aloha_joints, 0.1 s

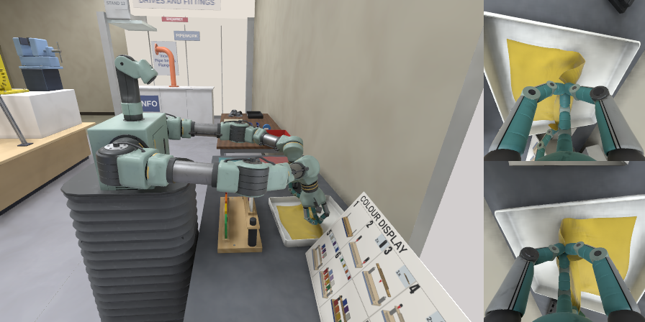R joints 87 13 -99 57 -124 80 61, 698 -100 66, 31 -1 -95, -77 58 -25, 2, tips 0 -8 145, 7 5 144, -9 5 143. L joints 86 8 -90 55 -131 92 60, 680 53 88, 24 -1 -97, 75 63 19, 0, tips 0 7 144, 5 -2 142, -11 -5 144. Torso joints 341. Base. Camera 334 -842 617, 8 93 -37, 100 -8 1
[1.498, 0.139, -1.576, 0.958, -2.282, 1.602, 1.054, 0.00, 0.000, 0.007, 0.144, 0.005, -0.002, 0.142, -0.011, -0.005, 0.144, 1.519, 0.220, -1.734, 0.991, -2.159, 1.400, 1.060, 0.01, 0.000, -0.008, 0.145, 0.007, 0.005, 0.144, -0.009, 0.005, 0.143, 0.341, 0.000, 0.000, 0.000]

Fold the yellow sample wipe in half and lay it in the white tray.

[1.484, 0.153, -1.579, 1.002, -2.273, 1.631, 1.093, 0.01, 0.000, -0.006, 0.136, -0.009, 0.005, 0.132, 0.008, 0.004, 0.132, 1.517, 0.229, -1.743, 1.010, -2.134, 1.426, 1.014, 0.03, 0.000, 0.007, 0.136, -0.012, -0.007, 0.131, 0.007, -0.004, 0.132, 0.341, 0.000, 0.000, 0.000]
